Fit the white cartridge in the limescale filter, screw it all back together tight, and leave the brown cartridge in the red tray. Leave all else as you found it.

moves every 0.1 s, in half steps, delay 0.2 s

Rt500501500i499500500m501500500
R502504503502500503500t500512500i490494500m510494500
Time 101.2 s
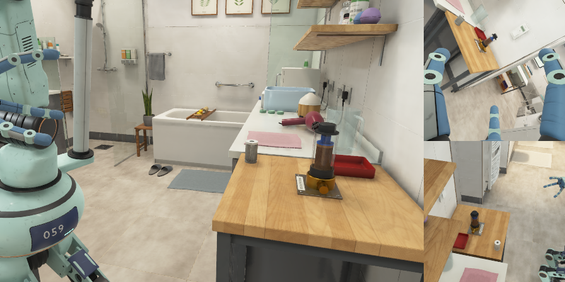C516 R429518371593514535537458417142t500418647i571541647m429541647e385456418

R507508507508498509500
R510514512513496518500t500511499i491495499m509495499
R515522517518494524500t500507499i491495499m509495499
R517524520518494529500t500506500i490495500m510495500
R518526522519496530500t500505500i490494500m510494500
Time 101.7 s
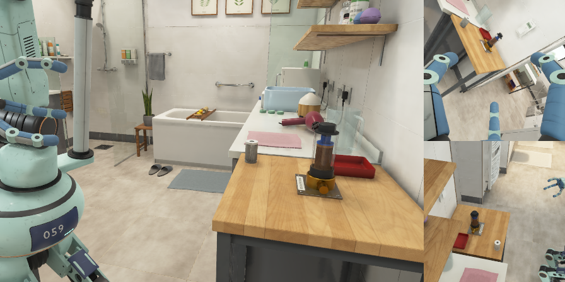C516 R430521373590520538542468415121t500431647i560534647m440534647e385455419

R518526522519498530500t500505500i489494500m511494500
R517526520519500533500t500507500i490494500m510494500
R514524519517500534500t500508500i490494500m510494500
R514524519516500533500t500509500i490494500m510494500
R513524518514502534500t500509500i490494500m510494500
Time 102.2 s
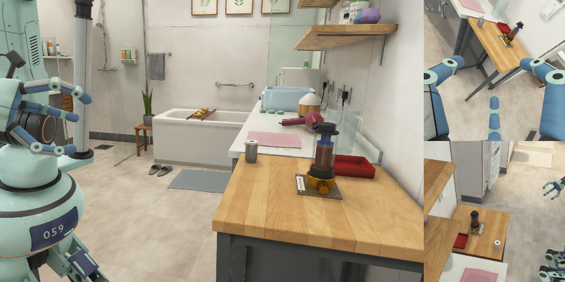C516 R435528379580539545550498413092t500441647i544526647m456526647e387455423

R511524517512504535500t500509500i490494500m510494500
R511524517511506536500t500510500i496497500m504497500
R510524515510508534500t500512500i496497500m504497500
R510522512507510533500t500512500
R509520511505512535500t500505499i490495498m510495498
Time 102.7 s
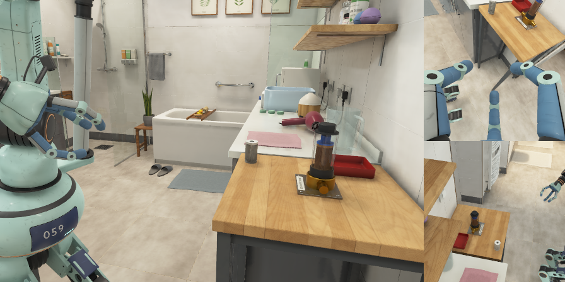C516 R438536384566557548543524413063t500455647i532518647m468518647e387454428

R510518508503514536500t500517494i475486489m526486489
R509516506501514535500t500507498i491495497m509495497
R510514505499516532500t500499501i508504502m492504502
R511512503496520531500i515509506
R513510499495522529500
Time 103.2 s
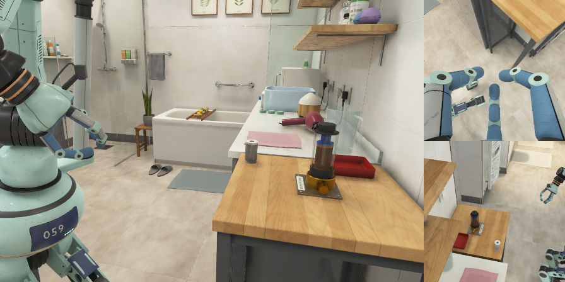C516 R440542387550575543521538410027t500472643i516509641m484509642e387453433

R514506496493524526500t500498501
R516502495489526524500
R520500494488528522500
R524494492486528516500
R529486489484530512500
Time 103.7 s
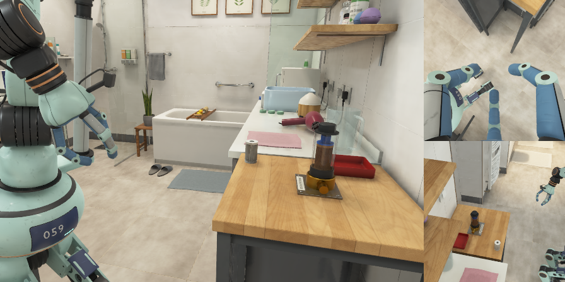C516 R444544386537589527491533406052t500465646i529517647m470517646e384452439

R531480490484532508500
R536476489482534502500
R540470492482532497500
R543462494483532492500
R545458496486532485500
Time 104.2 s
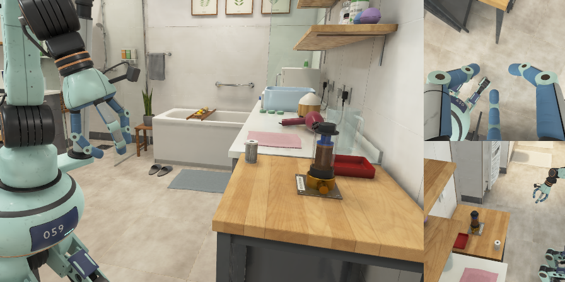C516 R453539382534594502461517410053t500465646i529517647m470517646e378451444

R547452499487530482500
R550448504489528479500
R550444509491526475500
R550440511494524471500
R547438515497522469500
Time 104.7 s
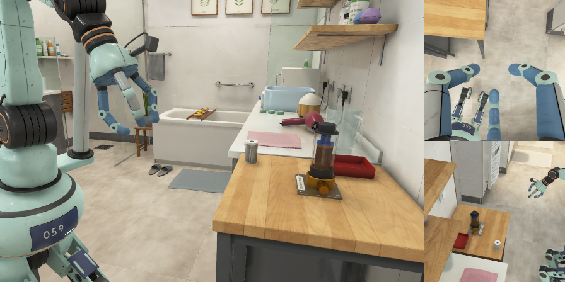C516 R467526382546587480439514422053t500465646i529517647m470517646e371451446

R546438521500518467500
R546434525502516466500
R543434527503514467500
R539436528505512466500
R531448523505508471500
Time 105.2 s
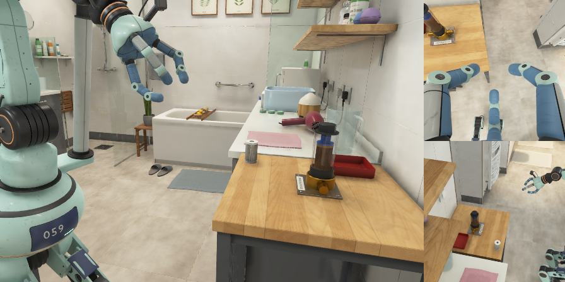C516 R480508387564570469432533434053t500465646i529517647m470517646e363451447

R522462517504504481500
R514476510503502489500
R506490506501502494500
hold
R500502500
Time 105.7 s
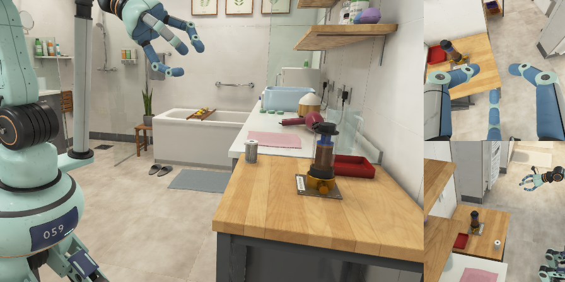C516 R487496392575558467436548440053t500465646i529517647m470517646e359452445

hold
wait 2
B503503500
B507507500
B512512500
B516517500
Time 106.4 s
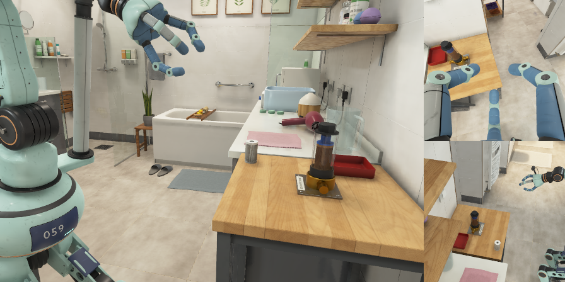C516 R487496392575557467436548440053t500465646i529517647m470517646e359452445

B520522500
B523526500
B527529500
B529531500
B532534500
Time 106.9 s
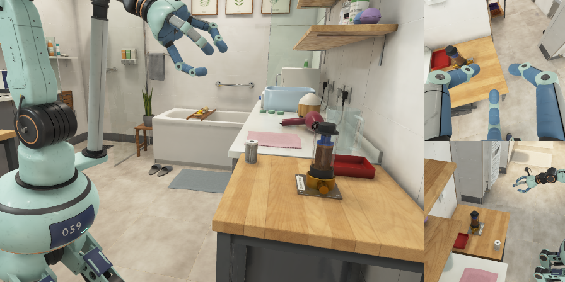C516 R500496396575557467437548440053t500465646i529517647m470517646e372452450

B533535500
B534536500
B534537500
B534537500
B533535500
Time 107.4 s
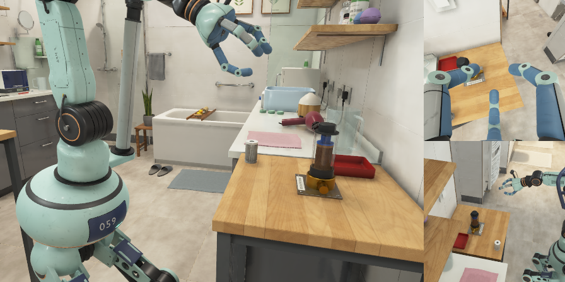C516 R525496404575558467436548440053t500465646i529517647m470517646e397452457

B531533500
B529531500
B527528500
B523525500
B520521500
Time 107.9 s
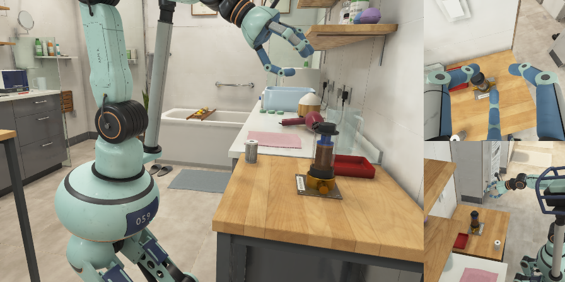C516 R550496412575558467436548440053t500465646i529517647m470517646e422452465

B515516500
B511512500
B507508500
hold
hold
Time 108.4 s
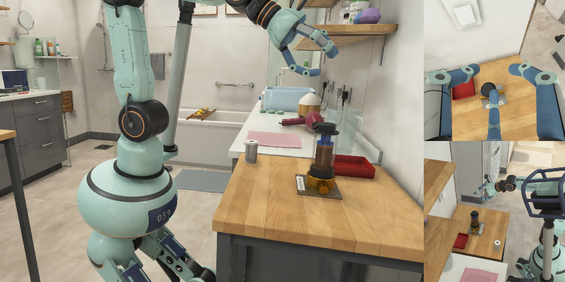C516 R564496416575558467436548440053t500465646i529517647m470517646e436452469

hold
hold
hold
R503506501504502507500
R506514501509502514500
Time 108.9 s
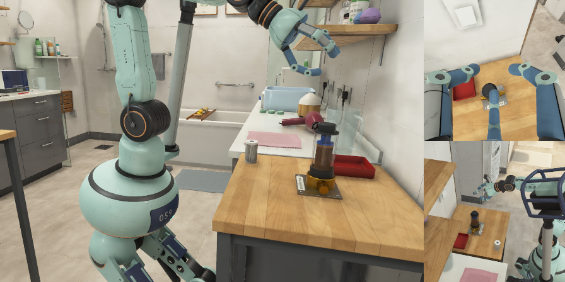C516 R565496416575557467436548440053t500465646i529517647m470517646e436452470

R510524505516504521500
R513530506520506528500
R513532506519506530500
R513532506519506530500
R513532506520508532500
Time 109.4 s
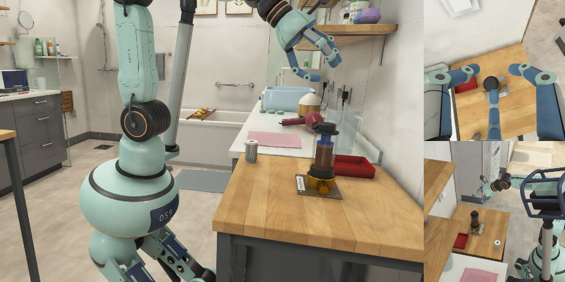C516 R566502417564571472427544447053t500465646i529517647m470517646e444451466

R515534505520508532500
R515534505520508532500
R515534505519508530500
R515534505517508532500
R516534507519508533500
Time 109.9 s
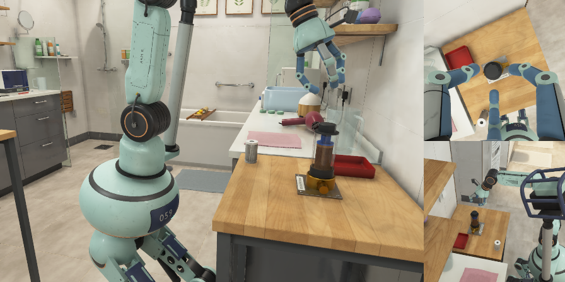C516 R569511419537591483413528459053t500465646i529517647m470517646e463453459

R516534507516508533500
R515532505514508529500
R509524504512506523500
R506516501508504516500
R503508501
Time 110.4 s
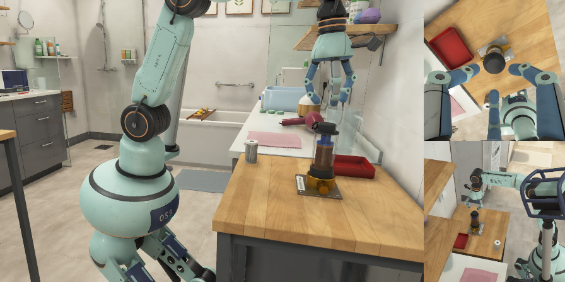C516 R572521421507600496405506469053t500465646i529517647m470517646e484460452

hold
hold
hold
R498514501500506500500
R497528499500514500500
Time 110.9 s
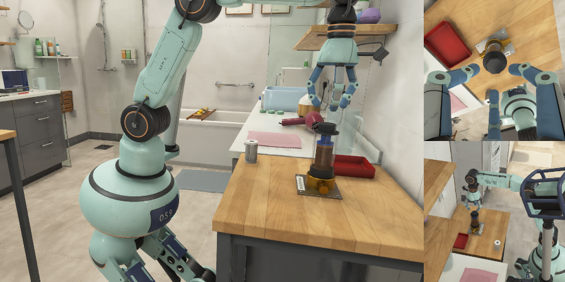C516 R573523422500600500404500471053t500465646i529517647m470517646e490463450

R496542500500518500500
R497548502502520499500
R498544501502518499500
R500534500500512500500
R500520500500506500500
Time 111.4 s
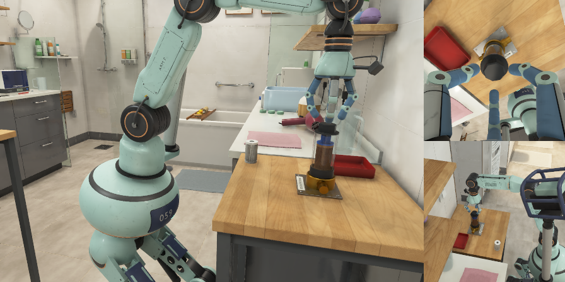C516 R572532422500600500401500483053t500465646i529517647m470517646e489462450

hold
hold
hold
Rt500505500i496497500m504498500
hold
Rt500505500i496497500
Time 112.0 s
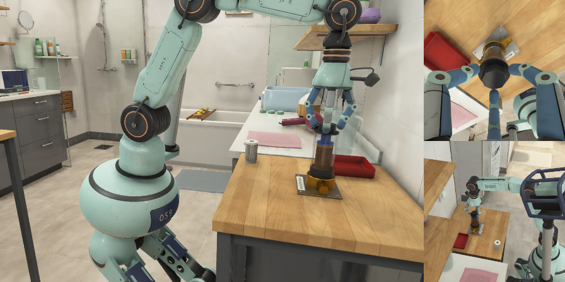C516 R572537422500600501401500489053t500465646i529517647m470517646e490463450

Rt500505500i495497500m504498500
Rt500505500i495498500
Rt500505500i495498500m504498500
Rt500499500i499500500
Rt500499500m504498501
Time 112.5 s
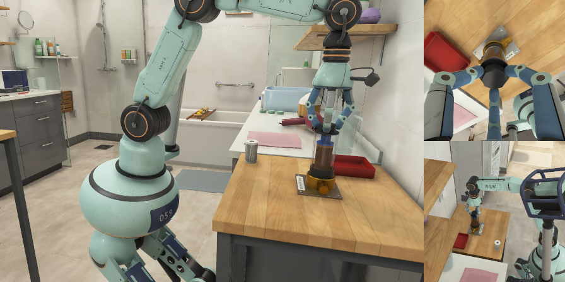C516 R572536422500600501401500489039t500473647i523513647m475514646e490463450

Rm504498500
Rt500510497i488493495m509495496
Rt500526488i469482481m528484482
Rt500538476i456475462m541476463
Rt500534480i460477468m538478469
R500500500500488500500t500531482i462478470m536479472
R500498500500474500500t500534479i459476465m539478467
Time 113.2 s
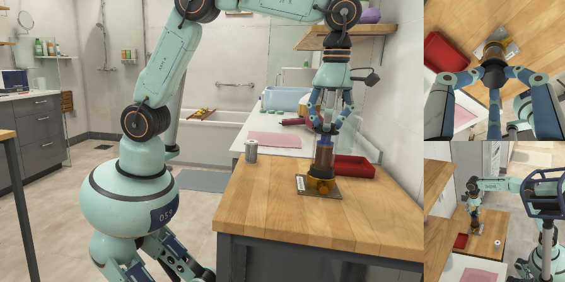C516 R572537422500600501401500489032t500475646i521512646m480512646e490463450

R500498500500460500500
R498498501500448500500m541480466
R499498503500436500500t500537476i461471461m546480460
R499498503500428500500t500539474i460469458m549480457
R498498504500438500500
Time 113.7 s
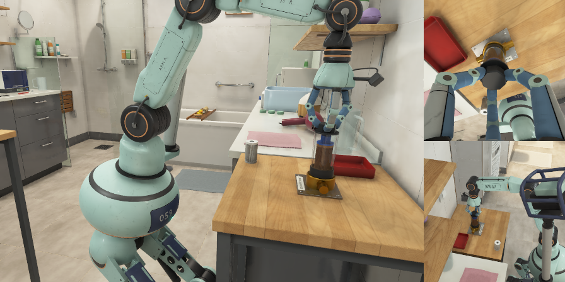C516 R573537421500600500407500462032t500476645i517515645m476508645e490463450

R497498502500454500500t500538474i460469458m548480457
R498498501500460500500
R498498501500462500500
R498498501500462500500
R498498501500458500500
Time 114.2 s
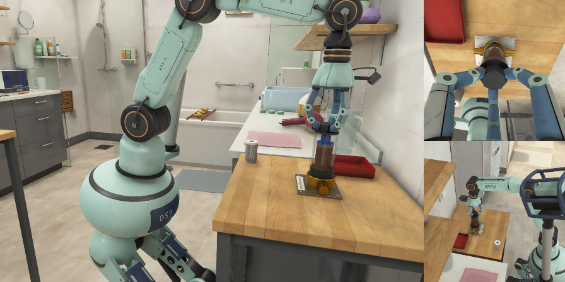C516 R573537422500600500438500421031t500476645i519514646m478510645e490463450

R498498501500434500500
R498496501500406500500
R498496501500394500500i458470457m547479458
R498496501500392500500
R498494501500390500500
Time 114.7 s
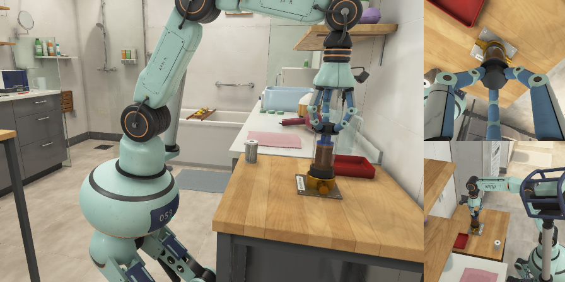C516 R573537422500600500492500400031t500476645i519514646m479511645e490463450

R498494501500390500500
R498494501501392502500
R498494501501390502500
R498492501500390500500
R498492501500392500500
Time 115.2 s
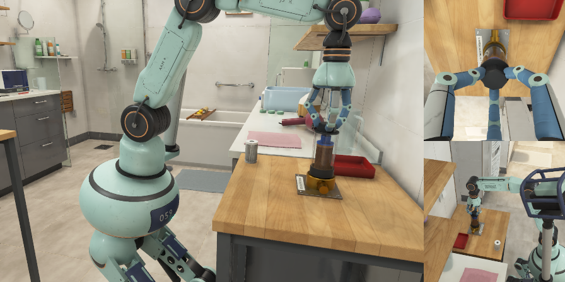C516 R572536422500600499581500441031t500476645i520513646m479512645e490463450

R498492501500392500500
R498492501500392500500
R498492501500390500500
R498492501500390500500
R498492501500390500500
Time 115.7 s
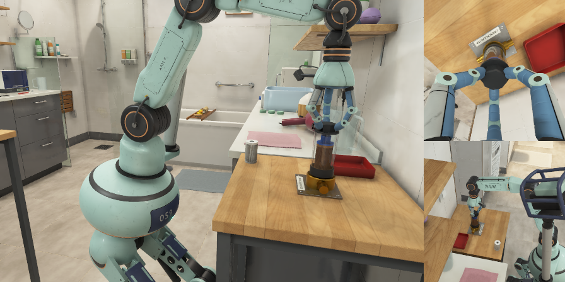C516 R573536422500600500592500539031t500476645i520513646m479511645e489462450

R498492501500390500500t499538474i457470456m546479458
R498492501500392500500
R498492501500390500500
R498492501500390500500
R498492501499390498500
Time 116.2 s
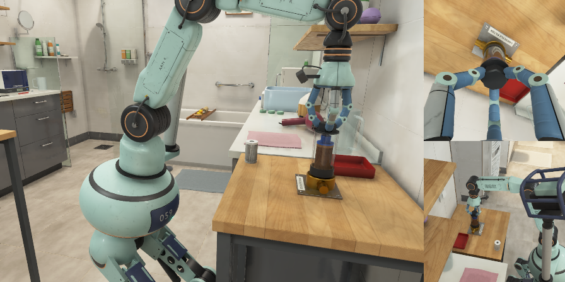C516 R573536422500600500514500599031t500476645i520513646m479512645e490463450

R498492501499392498500
R498492501500398500500
R497492499500438500500
R497492499499478498500
hold
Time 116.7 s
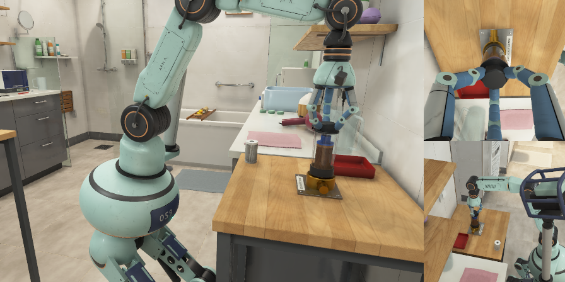C516 R573536422500600500423500564031t500476645i521513646m480512645e490463450

hold
R497496499500502500500t499530483i463476470m539483472
R497498499500506500500t500511495i485490493m515494493
R497498499500510500500t500499500i501500500m499500500
R497498499500518500500t500497500i502501500m497501500
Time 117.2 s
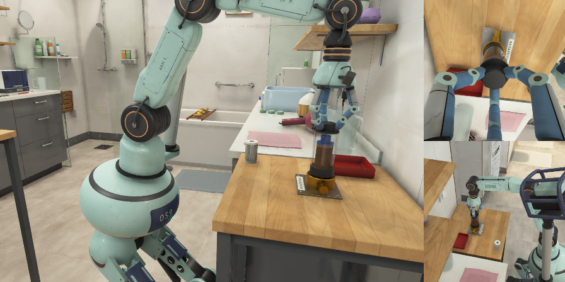C516 R573536422500600500417500556032t500476645i521512646m480512645e489462450

R499498498500554500500t500496500i503503500m496502500
R499500498500590500500t500494500i506504500m494503500
R500502500500604500500i505503500m494504501
R500502500500606500500t500497501m496502501
R500500500500608500500
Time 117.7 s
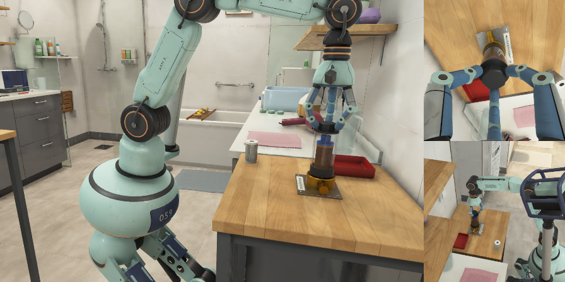C516 R572536422500600500454500589045t500469646i526516647m474515646e489462450

R500500500500606500500
R501500502500606500500
R501500502500606500500
R500500500500608500500
R499500498500608500500
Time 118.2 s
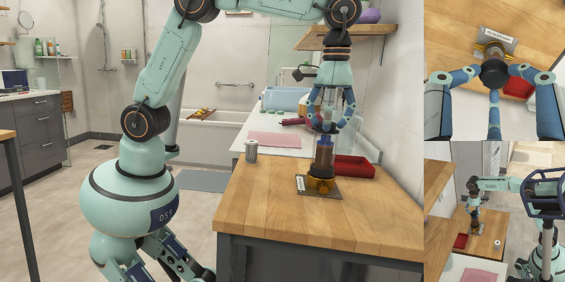C516 R572536422500600500551500586050t500467647i528517647m471516647e489462450

R500500500500608500500
R500500500500606500500
R500500500500608500500
R500500500500608500500
R500500500500608500500
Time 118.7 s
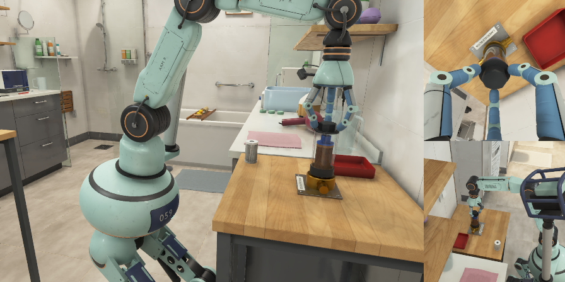C516 R572536422500600499600500502050t500467647i528517647m471516647e489462450

R500500500500606500500
R500500500500606500500
R500500500500608500500
R500500500500608500500
R500500500500608500500
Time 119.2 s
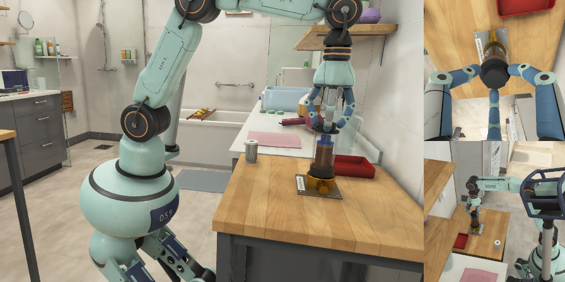C516 R572536422500600500554500416050t500467647i528517647m471516647e490463450

R500500500500606500500
R500500500500608500500
R500500500500606500500
R500500500500608500500
R500500500500608500500
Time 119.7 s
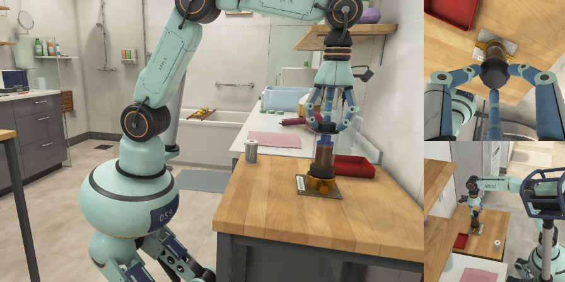C516 R572536422499600500457500410050t500467647i528517647m471516647e490463450

R500500500500606500500
R500500500498606501500
R500500500498600501500
R500500500500562500500
R500500500500522500500
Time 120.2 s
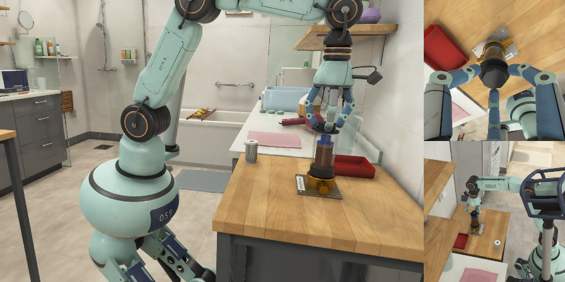C516 R572536422500600500401500488050t500467647i528517647m471516647e490463450

hold
hold
R500500500500496500500t500505500i496497500m505497500
hold
R498500501500496500500t500505500i496497500m505497500
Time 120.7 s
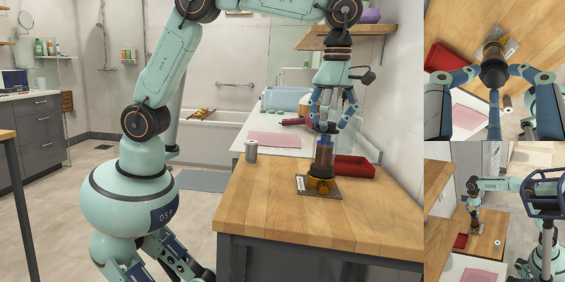C516 R572536422500600500400500507049t500467647i528516647m472516647e490463450

R498500501500496500500t500505500i496498500m505497500
R500500500500496500500t500503500i496498500m505497500
R500500500500496500500t500500499i496498500m505497500
R500500500500494500500t500502499i499499499m502499499
R500500500500490500500t500512496i488493495m513493494
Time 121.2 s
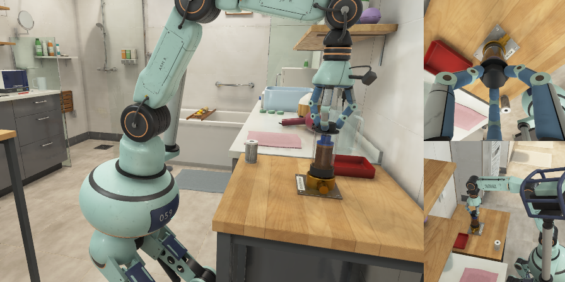C516 R572536422500600500400500503037t500473647i523513647m478513647e490463450

R500500500500472500500t500521492i478487488m523487487
R500500500500450500500t500525488i471483482m530484481
R500498500500426500500
R500498500500406500500t500521490i476484485m526486484
R500498500500398500500t500517492i479486488m523488487
